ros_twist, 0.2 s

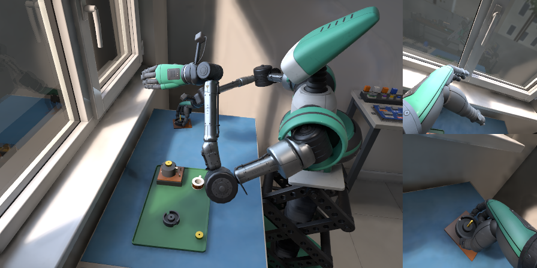R 620 -215 23, 21 22 -95, 74 -67 1, 35, tips 15 13 124, 15 81 126, 6 45 63, -10 42 56, -22 42 51. L 565 124 428, 50 -70 -50, -84 -54 -9, 96, tips 15 12 123, 21 -106 124, 4 -106 125, -13 -107 122, -28 -104 102. Base. Camera 195 963 835, 21 -79 -58, -96 -29 4

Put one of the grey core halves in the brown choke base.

right_twist: {linear: {x: -0.003, y: 0.001, z: 0.004}, angular: {x: 0.00, y: 0.00, z: 0.00}}
right_gripper: {position: 0.034}
right_thumb: {thumb_x: -0.005, thumb_y: -0.077, thumb_z: 0.009}
right_index: {index_x: -0.006, index_y: 0.078, index_z: 0.009}
right_middle: {middle_x: 0.000, middle_y: 0.000, middle_z: 0.000}
right_ring: {ring_x: 0.001, ring_y: -0.005, ring_z: 0.000}
right_little: {little_x: 0.000, little_y: 0.000, little_z: 0.000}
left_twist: {linear: {x: 0.000, y: 0.000, z: 0.000}, angular: {x: 0.00, y: 0.00, z: 0.00}}
left_gripper: {position: 0.096}
left_thumb: {thumb_x: 0.000, thumb_y: 0.000, thumb_z: 0.000}
left_index: {index_x: 0.000, index_y: 0.000, index_z: 0.000}
left_middle: {middle_x: 0.000, middle_y: 0.000, middle_z: 0.000}
left_ring: {ring_x: 0.000, ring_y: 0.000, ring_z: 0.000}
left_little: {little_x: 0.000, little_y: 0.000, little_z: 0.000}
cmd_vel: {linear: {x: 0.000, y: 0.000}, angular: {z: 0.00}}
